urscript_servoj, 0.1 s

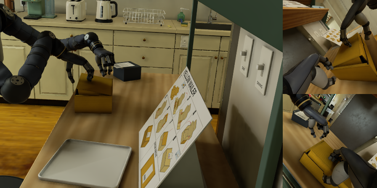R joints 60 24 -67 122 28 -93 62, 494 3 966, 15 5 -99, 94 29 16, 53, tips 14 13 124, 21 80 125, 4 81 125, -12 83 122, -28 85 109. L joints 38 44 -33 101 83 -50 -27, 586 140 956, 26 -37 -89, -52 72 -46, 25, tips 15 -25 124, 23 -60 124, 7 -69 125, -9 -40 66, -22 -39 59. Torso joints 678. Base. Camera 753 -1355 1425, 1 94 -35, 100 1 5
servoj([1.0534, 0.4110, -1.1622, 2.1222, 0.4852, -1.6204, 1.0752]) # right
rq_move(114) # right
set_thumb([0.014, 0.013, 0.124]) # right
set_index([0.021, 0.080, 0.125]) # right
set_middle([0.004, 0.081, 0.125]) # right
set_ring([-0.012, 0.083, 0.122]) # right
set_little([-0.028, 0.085, 0.109]) # right
servoj([0.6572, 0.7594, -0.5697, 1.7588, 1.4428, -0.8661, -0.4774]) # left
rq_move(190) # left
set_thumb([0.015, -0.025, 0.124]) # left
set_index([0.023, -0.060, 0.124]) # left
set_middle([0.007, -0.069, 0.125]) # left
set_ring([-0.009, -0.040, 0.066]) # left
set_little([-0.022, -0.039, 0.059]) # left
set_torso([0.678])
set_base([0.000, 0.000, 0.0000])

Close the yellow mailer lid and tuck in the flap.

servoj([1.0313, 0.4085, -1.1743, 2.1149, 0.4978, -1.6215, 1.0706]) # right
rq_move(113) # right
set_thumb([0.015, 0.012, 0.125]) # right
set_index([0.021, 0.078, 0.126]) # right
set_middle([0.004, 0.081, 0.126]) # right
set_ring([-0.013, 0.083, 0.122]) # right
set_little([-0.028, 0.084, 0.109]) # right
servoj([0.6904, 0.8101, -0.5322, 1.7828, 1.4752, -0.9107, -0.4453]) # left
rq_move(182) # left
set_index([0.024, -0.067, 0.125]) # left
set_ring([-0.010, -0.040, 0.066]) # left
set_little([-0.021, -0.039, 0.060]) # left
set_base([0.000, 0.000, 0.0001])
